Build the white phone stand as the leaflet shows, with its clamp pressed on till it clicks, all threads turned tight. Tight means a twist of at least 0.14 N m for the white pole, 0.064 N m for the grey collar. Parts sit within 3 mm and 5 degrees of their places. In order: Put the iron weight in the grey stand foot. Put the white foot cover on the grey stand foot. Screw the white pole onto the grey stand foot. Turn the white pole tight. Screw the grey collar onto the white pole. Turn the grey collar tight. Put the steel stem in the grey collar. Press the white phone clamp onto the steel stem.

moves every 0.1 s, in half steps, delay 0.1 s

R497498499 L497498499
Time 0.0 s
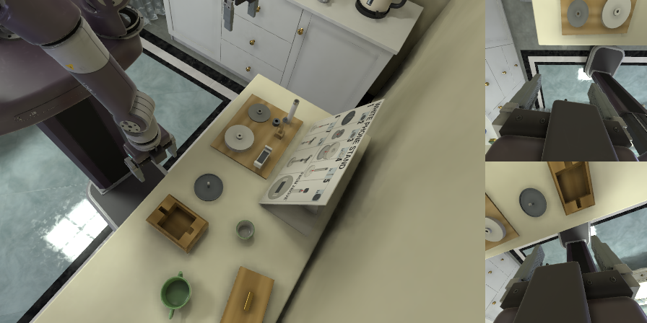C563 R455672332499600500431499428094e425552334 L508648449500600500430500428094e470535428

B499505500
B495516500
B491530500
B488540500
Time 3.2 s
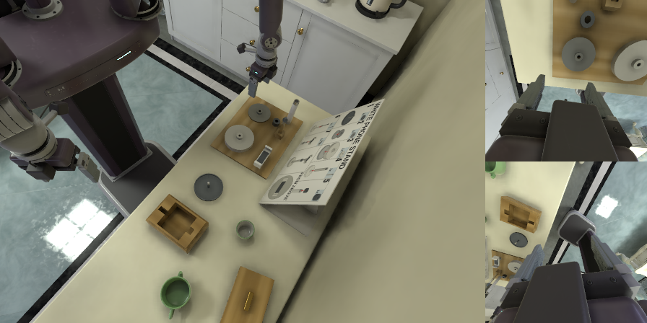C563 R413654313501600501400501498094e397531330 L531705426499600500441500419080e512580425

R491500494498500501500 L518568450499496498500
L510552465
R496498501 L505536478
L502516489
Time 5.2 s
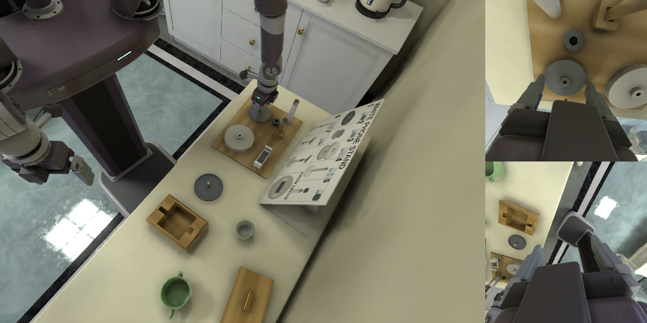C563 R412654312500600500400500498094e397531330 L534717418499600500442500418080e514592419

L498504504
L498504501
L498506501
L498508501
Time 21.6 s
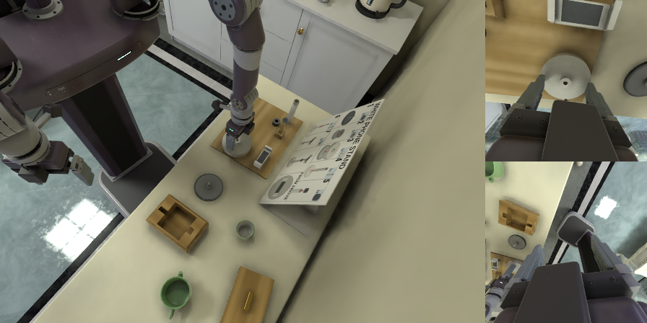C563 R412654312500600500400500498094e397531330 L512715382500600500442500419081e502588387

hold
L498498501
hold
hold
hold
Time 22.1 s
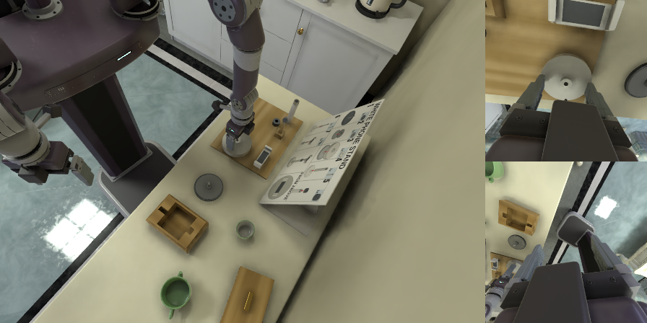C563 R412654312500600500400500498094e397531330 L512715382500600500442500419081e501588388

hold
L498500501
L497502502
L497504502
L497504502
L497506502
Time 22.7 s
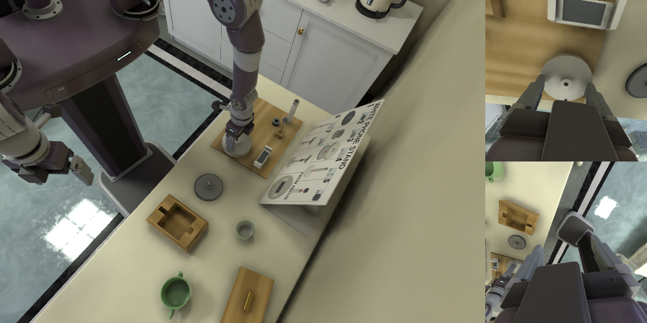C563 R412654312500600500400500498094e397531330 L512716382500600500442500419081e502589388

L498508501
L498508501
L500508500
L498506501
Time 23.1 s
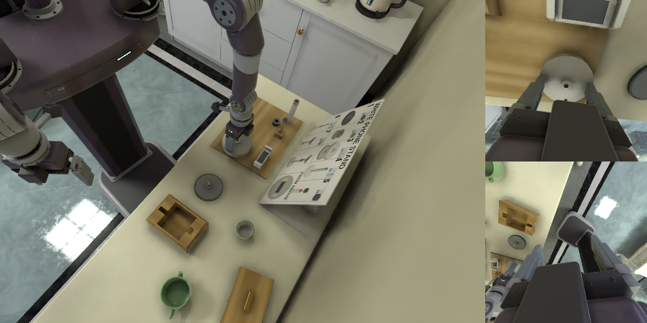C563 R412654312500600500400500498094e397531330 L512718382500600500442500419081e502591387

hold
hold
hold
L498498501498500501460
L498498501498500501460
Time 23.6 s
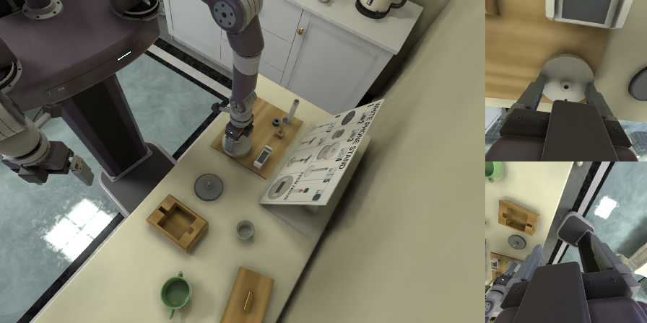C563 R412654312500600500400500498094e397531330 L512718382500600500442500419069e502591387

L498498501500500500460
L500498500500500500460
hold
hold
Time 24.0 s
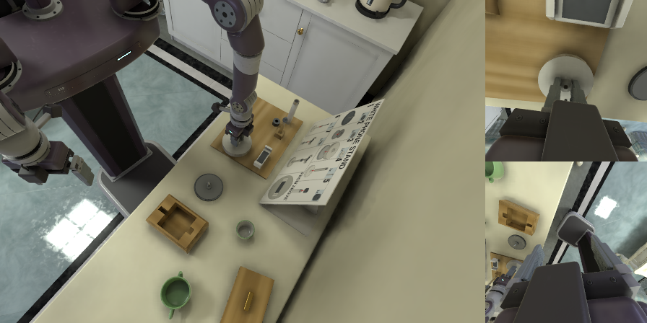C563 R412654312500600500400500498094e397531330 L512718382500600500442500419023e502591388

hold
hold
L497476499
L496452493
L487428477
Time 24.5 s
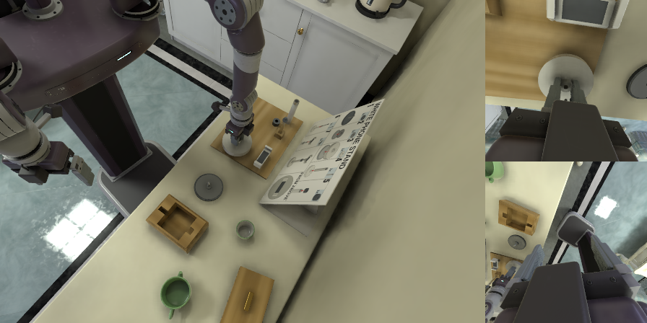C563 R412654312500600500400500498094e397531330 L512714381500600500442500419023e501587387

L478418459
L467426435
L461444415
L456466404
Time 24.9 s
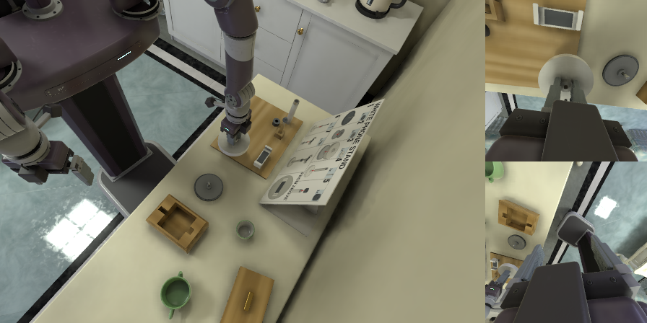C563 R412654312500600500400500498094e397531330 L505698366500600500442500419023e492573380

L453484399
L452502398
L453514399
L460526409
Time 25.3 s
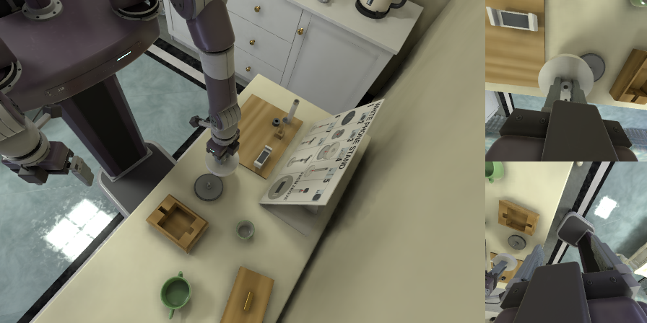C563 R412654312500600500400500498094e397531330 L497699348500600501442501419023e482575367

L466536427
L476538453
L486532476
L495518492
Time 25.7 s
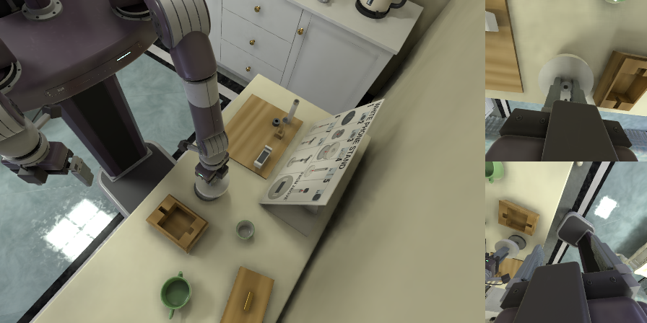C563 R412654312500600500400500498094e397531330 L492706337500600500442500419023e477584361

hold
L499500503
hold
hold
hold
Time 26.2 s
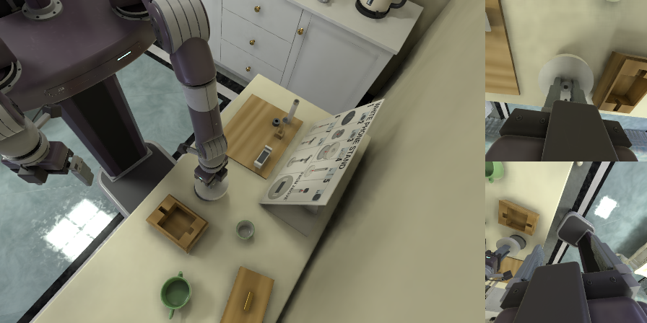C563 R412654312500600500400500498094e397531330 L492707337500600500442500419023e477585361

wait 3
L491502508
L484506513
L484514513
L489520509
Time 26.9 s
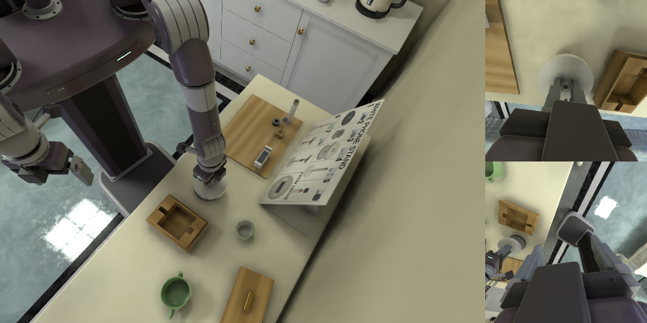C563 R412654312500600500400500498094e397531330 L490708338500600500442500419023e476586361

L494520506
L499514503
hold
hold
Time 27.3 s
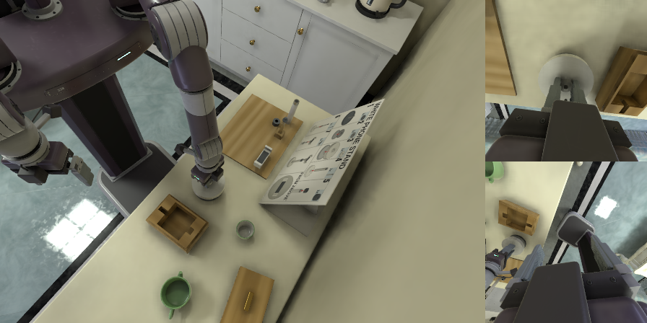C563 R412654312500600500400500498094e397531330 L489712339500600500442500419023e476589360

L499498503
hold
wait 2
L498500501
L498502501
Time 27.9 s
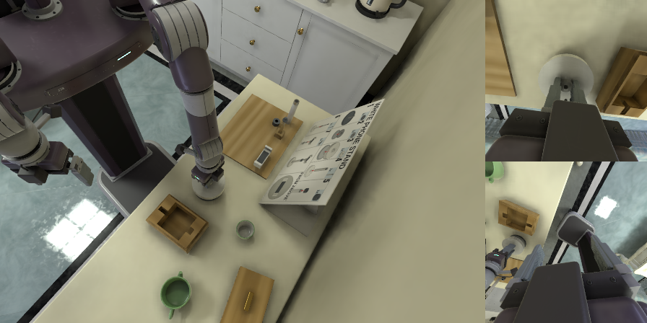C563 R412654312500600500400500498094e397531330 L490713339500600500442500419023e476589360

L498504501
L498506501
L498508501
L499508503
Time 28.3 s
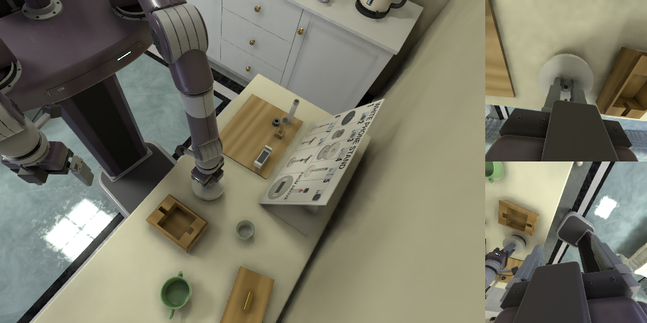C563 R412654312500600500400500498094e397531330 L489714339500600500442500419023e476591360

L501508502
L501508502
L498508501
L498510501
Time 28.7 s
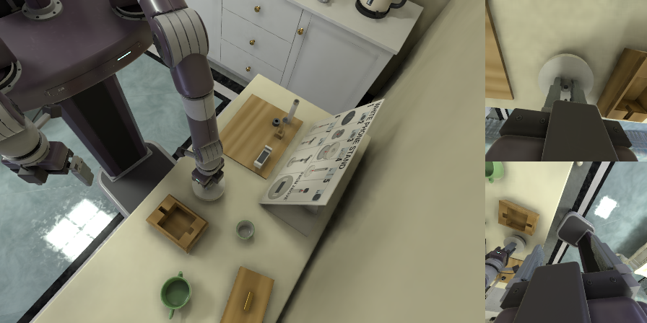C563 R412654312500600500400500498094e397531330 L489717339500600500442500419023e477593360

L499510503
L501508502
L500508500
L498508501
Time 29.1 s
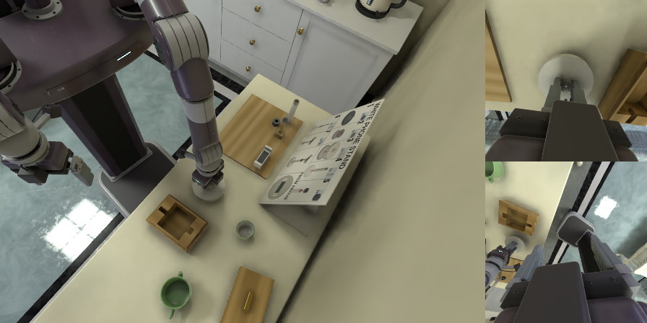C563 R412654312500600500400500498094e397531330 L489719339500600500442500419023e477595360

L498506501
hold
hold
hold
L499498503500500500514
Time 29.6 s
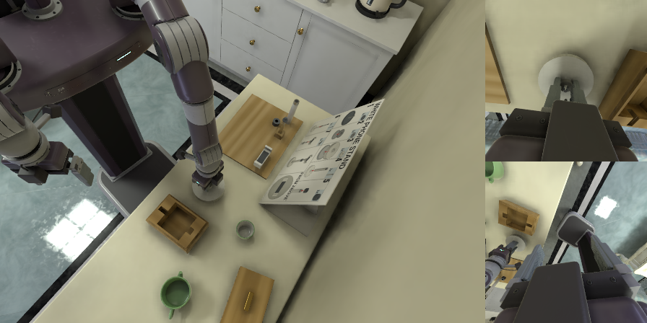C563 R412654312500600500400500498094e397531330 L489720339500600500442500419023e477596360

hold
hold
hold
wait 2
L501476502499486498524
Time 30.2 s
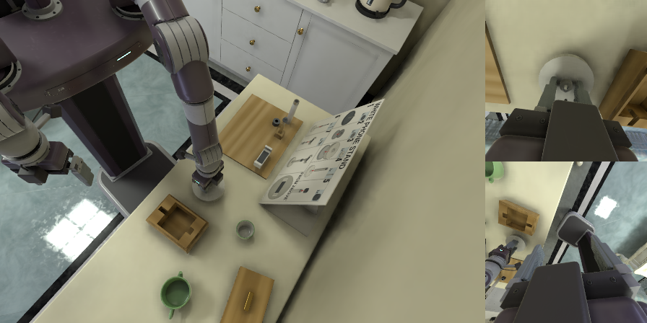C563 R412654312500600500400500498094e397531330 L489720339500600500442500419037e477596360

L504452507499472498500
L521430525500466500500
L539424544501464502500
L557430558500464500500
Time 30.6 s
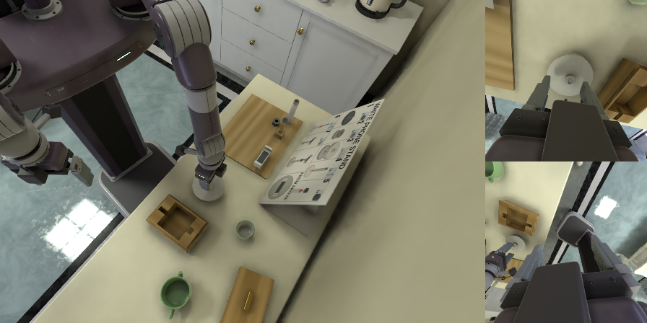C563 R412654312500600500400500498094e397531330 L495705344500600499464500407061e480584364

L568446570500464500500
L575458578501464502500
L579466580501464502500
L579470580502466499500
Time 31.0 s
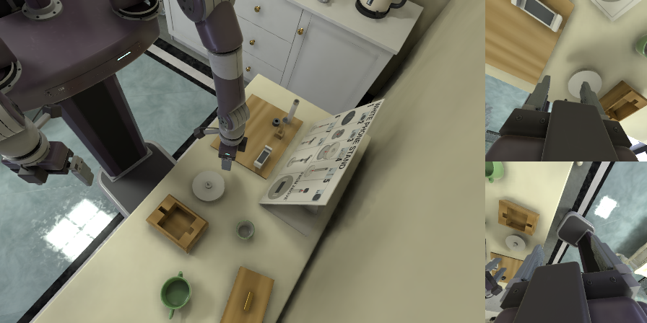C563 R412654312500600500400500498094e397531330 L509698357500600499486499401061e490575376

L580474582502466499500
L580478582502464499500
L580480582502464499500
L580482582502464499500
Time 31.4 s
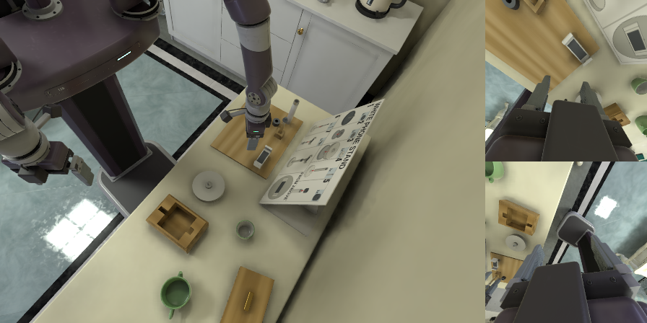C563 R412654312500600500400500498094e397531330 L525693374500600499512499401061e500572389

L581484583502464499500
L581486583502464499500
L581486583500466500500
L580486582500466500500
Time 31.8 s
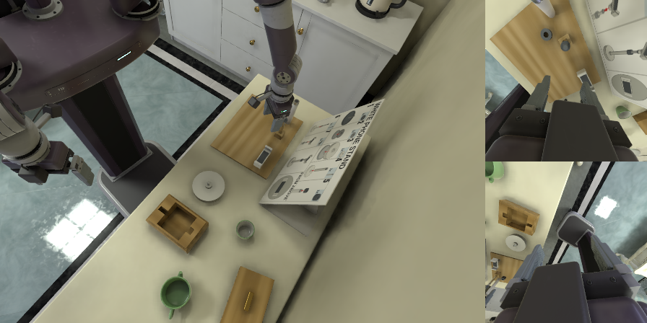C563 R412654312500600500400500498094e397531330 L543690390500600499536499407061e507573402

L579488580502464499500
L574490576502464499500
L566490567502468499500
L547496550502480499500
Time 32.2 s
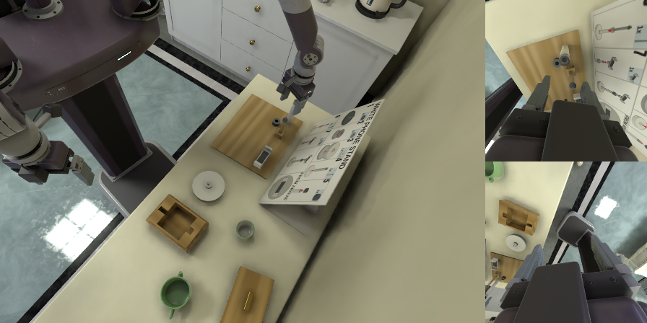C563 R412654312500600500400500498094e397531330 L560688407500600499560500420061e513578413

L532500534
L514500517501498497500
hold
L498498501
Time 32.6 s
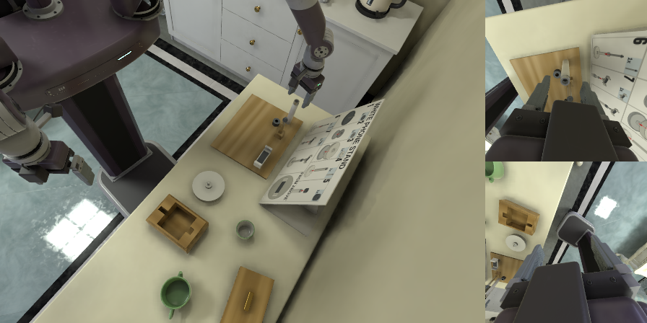C563 R412654312500600500400500498094e397531330 L563689410500600499561499421061e514580416

hold
hold
L497498499
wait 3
L496516501501500502500
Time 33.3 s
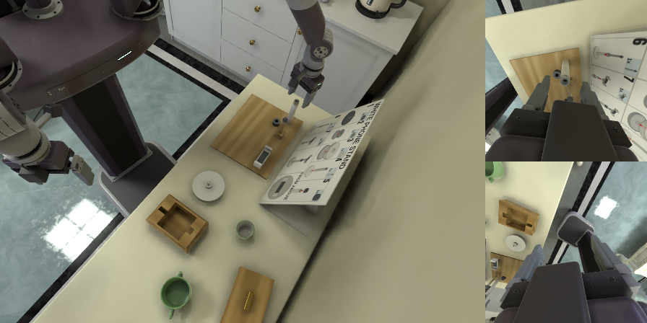C563 R412654312500600500400500498094e397531330 L563689410501600500561499421061e514580416

L494534502
L494550502
L498552501
L498544501
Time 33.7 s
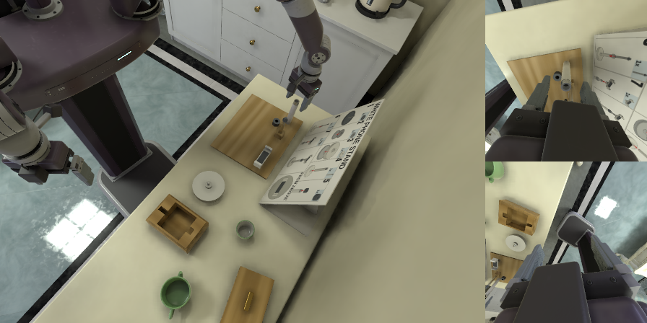C563 R412654312500600500400500498094e397531330 L562697410499600500561501421061e516589416

L498528501
L497512499
hold
hold
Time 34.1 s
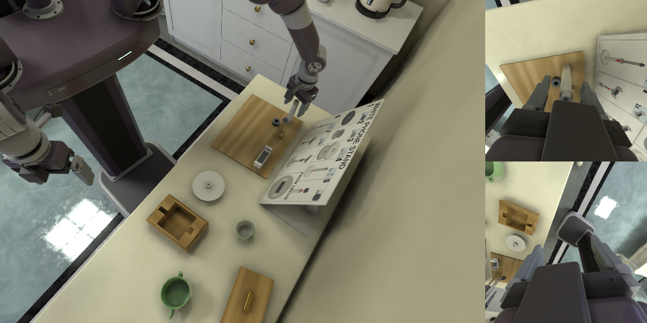C563 R412654312500600500400500498094e397531330 L562702410500600500561500421061e516593416

L498496501500500500460
L498498501500500500460
L497498499500500500460
L497498499500500500480
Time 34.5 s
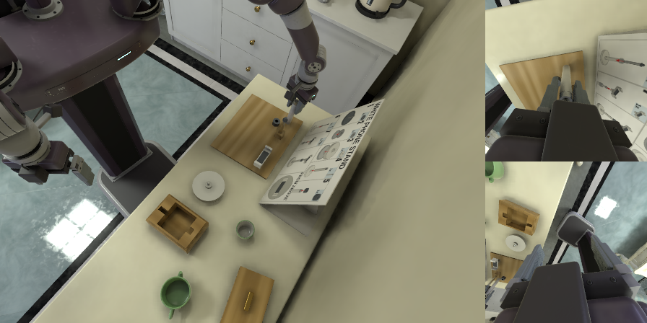C563 R412654312500600500400500498094e397531330 L562702410499600500561500421019e516593416

hold
hold
L497476499
L494454499500498500500
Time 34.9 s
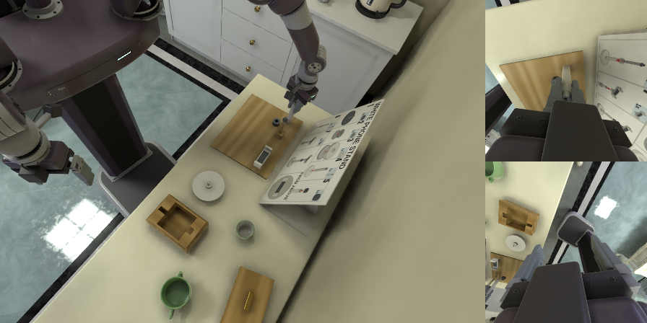C563 R412654312500600500400500498094e397531330 L562701410500600500561500421019e516591416

L481438493500488500500
L462438486500478500500
L439442473500472500500
L420452459501470502500
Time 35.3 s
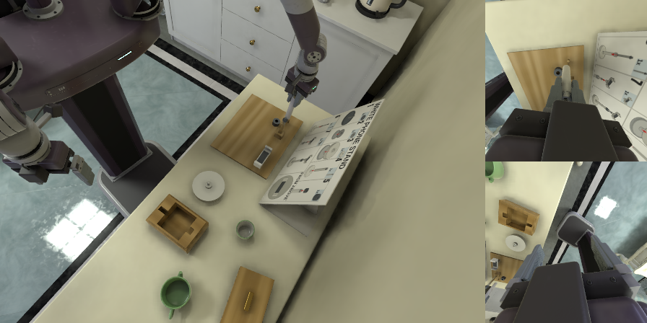C563 R412654312500600500400500498094e397531330 L556689407501600500571499430019e512576414

L409462449501470502500
L409468445499472503500
L408474441498472501500
L409478438498470501500
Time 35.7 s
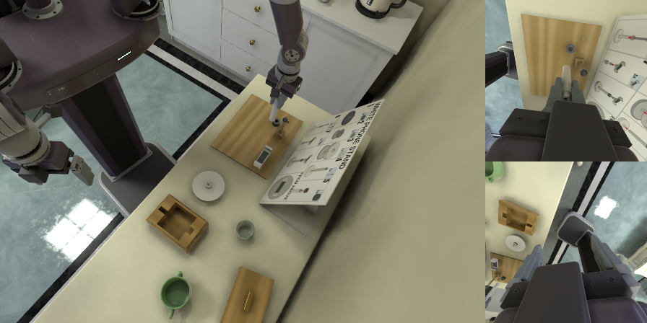C563 R412654312500600500400500498094e397531330 L538682396501600500584499446019e504564406

L411482434499470503500
L414486432499470503500
L415490429500472500500
L417492428498472501500
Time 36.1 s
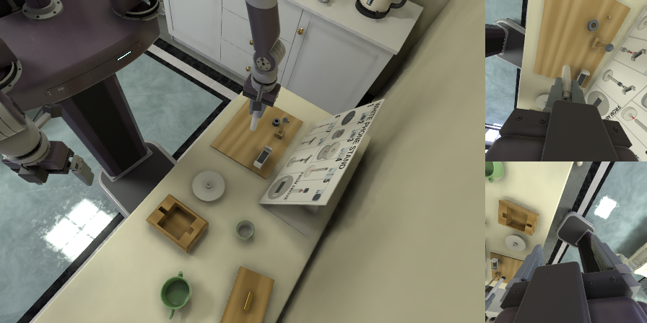C563 R412654312500600500400500498094e397531330 L518679380501600501594499467019e494558395

L419494424498470501500
L422498422498470501500
L426504420498470501500
L429506417498470501500
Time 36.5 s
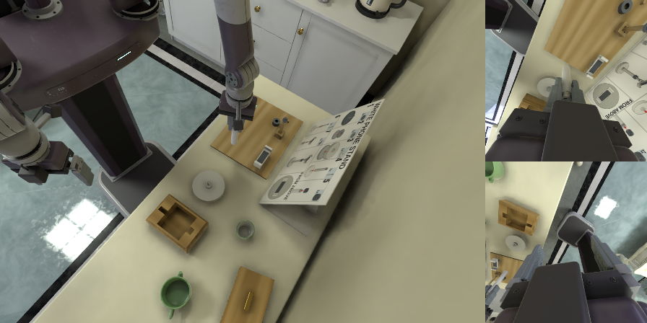C563 R412654312500600500400500498094e397531330 L505679366501600501599499485019e484557383

L432514415498472501500
L435522416498472501500
L446532425498470501500
L459538438498472501500
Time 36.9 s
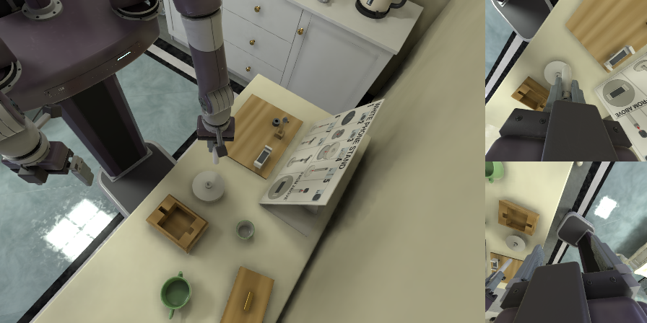C563 R412654312500600500400500498094e397531330 L492684349501600501600499506019e475562371

L474538460498482501500
L487532480
L496518493
hold
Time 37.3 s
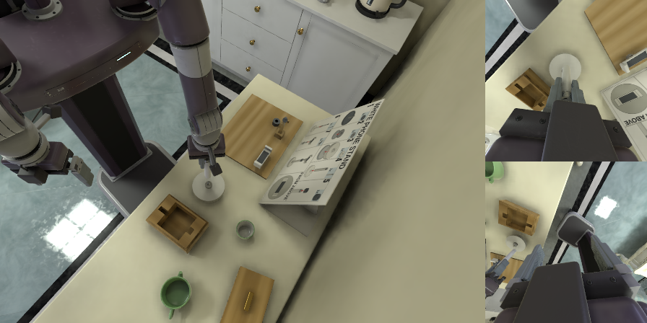C563 R412654312500600500400500498094e397531330 L489691343500600501599500514019e474568366

L499500503
hold
hold
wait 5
L500498488
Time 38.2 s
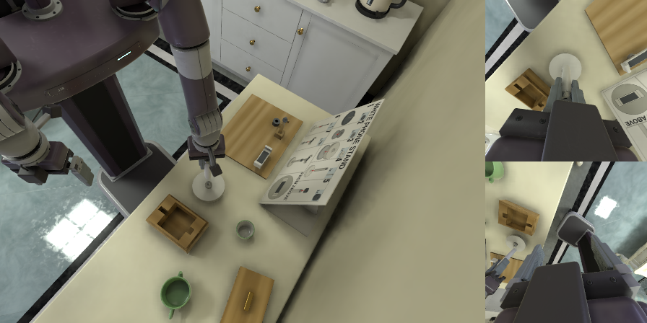C563 R412654312500600500400500498094e397531330 L489691343500600501599500514019e474569366

L502500477497500499500
L503504476
L503506486
L499504496
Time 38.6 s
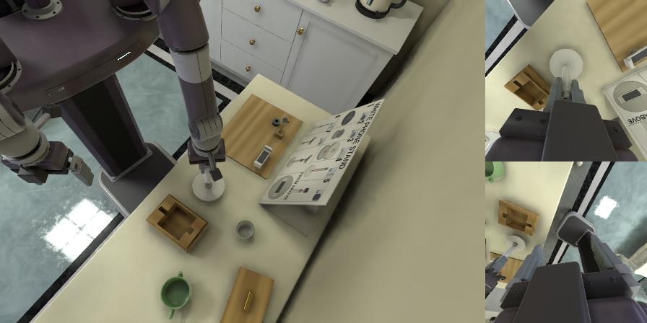C563 R412654312500600500400500498094e397531330 L489692339500600500599500514019e474571365

hold
L499498503
hold
hold
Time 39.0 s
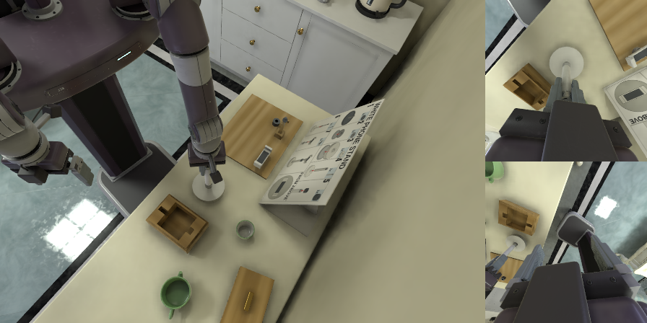C563 R412654312500600500400500498094e397531330 L489692339500600499599500514019e474571365

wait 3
L499498503
hold
hold
L501500502
L501502502501500502500
L498504501
L498506501
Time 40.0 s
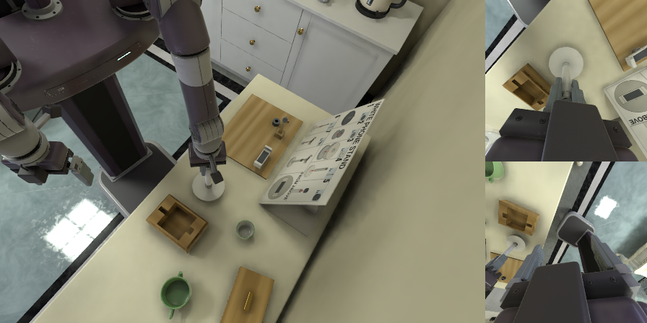C563 R412654312500600500400500498094e397531330 L490693339499600500599501514019e474572365

L498506501
L499506503
L499504503
hold
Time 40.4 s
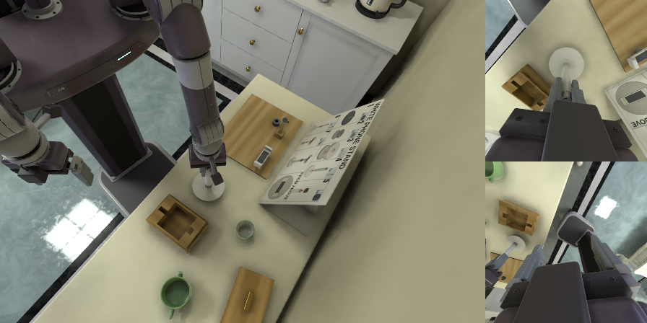C563 R412654312500600500400500498094e397531330 L489694339500600500599500514019e474573364

hold
hold
L500500500
L500504500
L498506501500526500500
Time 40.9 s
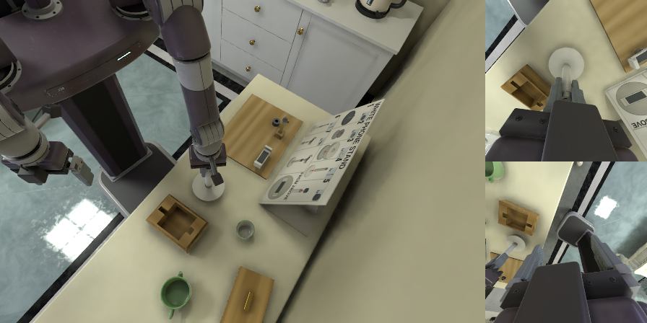C563 R412654312500600500400500498094e397531330 L489695339500600500599500513019e474574364

L499508503500570500500
L499508503500602500500
L499508503500614500500
L498508501500616500500
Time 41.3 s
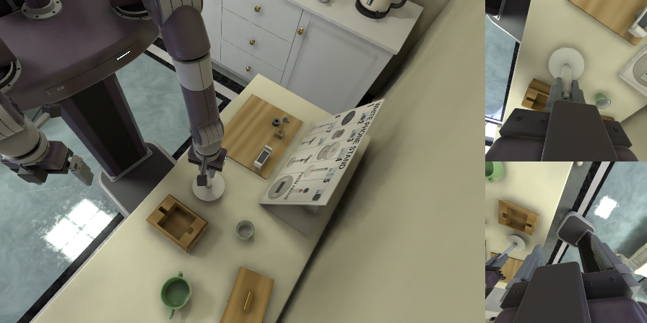C563 R412654312500600500400500498094e397531329 L490695339500600500588500453019e474574364

L498508501500616500500
L499508503500616500500
L499506503500618500500
L499506503500618500500
